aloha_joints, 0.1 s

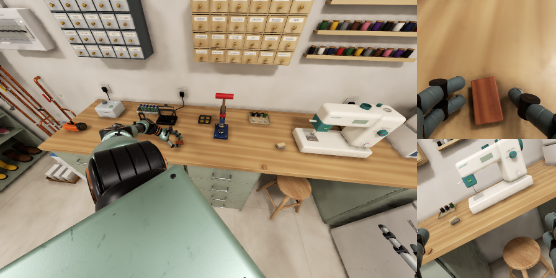R joints 5 27 88 100 -40 38, 626 -260 1096, 78 61 -15, 52 -77 -37, 126, tips 0 -75 146, 12 74 147, -12 74 147. L joints -17 63 39 137 -61 -32, 336 688 935, 61 -30 -73, -60 -78 -18, 48, tips 0 33 145, 12 -32 147, -12 -32 146. Torso joints 870. Camera 102 65 1632, 42 54 -73, 79 -62 0
[-0.292, 1.101, 0.684, 2.385, -1.073, -0.552, 0.38, 0.000, 0.033, 0.145, 0.012, -0.032, 0.147, -0.012, -0.032, 0.146, 0.091, 0.475, 1.538, 1.739, -0.704, 0.663, 1.00, 0.000, -0.075, 0.146, 0.012, 0.074, 0.147, -0.012, 0.074, 0.147, 0.870]

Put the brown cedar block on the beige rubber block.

[-0.243, 1.078, 0.645, 2.337, -1.089, -0.557, 0.38, 0.000, 0.034, 0.145, 0.012, -0.032, 0.147, -0.012, -0.032, 0.146, 0.092, 0.473, 1.538, 1.737, -0.704, 0.664, 1.00, 0.000, -0.075, 0.146, 0.012, 0.074, 0.147, -0.012, 0.074, 0.147, 0.870]
